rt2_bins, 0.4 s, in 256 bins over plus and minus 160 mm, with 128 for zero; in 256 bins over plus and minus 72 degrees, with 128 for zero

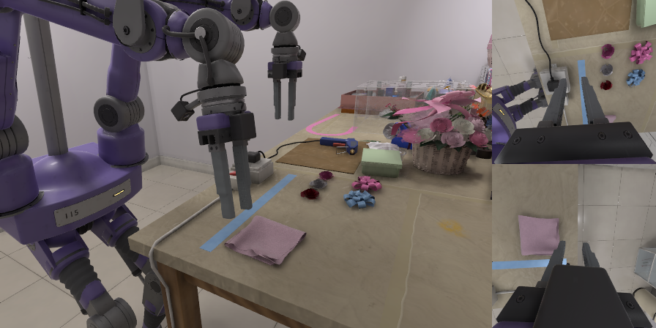R 546 -102 856, 18 -13 -98, -10 -99 11, 32. L 444 305 912, 0 0 -100, 100 -3 0, 28. Camera 767 -434 1068, -49 80 -34, 86 51 -4

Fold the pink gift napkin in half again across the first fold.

0 69 122 152 128 128 128 153 128 128 128 128 128 128 167
